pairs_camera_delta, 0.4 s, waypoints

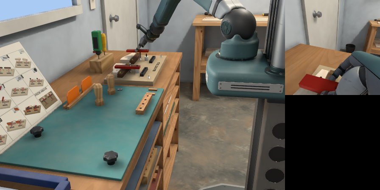R -29 -274 1651, -58 67 46, 23 -41 88, 14, tips 15 26 124, 15 65 126, 6 45 63. Base. Camera 1284, -3 -92 -39

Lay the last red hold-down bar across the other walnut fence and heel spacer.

position x=+0 y=+1 z=+1 grip=-14 thumb thumb_x=+1 thumb_y=+15 thumb_z=-4 index index_x=+3 index_y=-16 index_z=-5 middle middle_x=+0 middle_y=+0 middle_z=+0 | base forward=+0 left=+0 turn_left=+0.0
